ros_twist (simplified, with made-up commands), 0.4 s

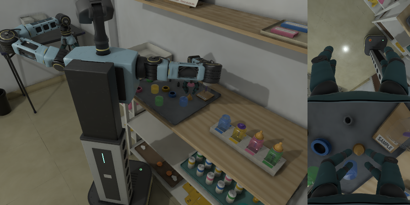R 375 -435 73, 0 0 -100, -5 -100 0, 29, tips 19 -22 131, 19 23 131, -19 22 131, -19 -23 131. L 329 341 289, 0 0 -100, 0 -100 0, 112, tips 19 66 131, 19 -66 131, -19 -66 131, -19 66 131. Base. Camera -808 -388 893, 77 13 -62, 17 -99 0

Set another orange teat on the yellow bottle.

right_twist: {linear: {x: -0.002, y: -0.001, z: -0.074}, angular: {x: 0.00, y: 0.00, z: 0.00}}
right_gripper: {position: 0.029}
right_thumb: {thumb_x: 0.000, thumb_y: 0.000, thumb_z: 0.000}
right_index: {index_x: 0.000, index_y: 0.000, index_z: 0.000}
right_middle: {middle_x: 0.000, middle_y: 0.000, middle_z: 0.000}
right_ring: {ring_x: 0.000, ring_y: 0.000, ring_z: 0.000}
left_twist: {linear: {x: 0.000, y: 0.000, z: 0.000}, angular: {x: 0.00, y: 0.00, z: 0.00}}
left_gripper: {position: 0.112}
left_thumb: {thumb_x: 0.000, thumb_y: 0.000, thumb_z: 0.000}
left_index: {index_x: 0.000, index_y: 0.000, index_z: 0.000}
left_middle: {middle_x: 0.000, middle_y: 0.000, middle_z: 0.000}
left_ring: {ring_x: 0.000, ring_y: 0.000, ring_z: 0.000}
cmd_vel: {linear: {x: 0.000, y: 0.000}, angular: {z: 0.000}}
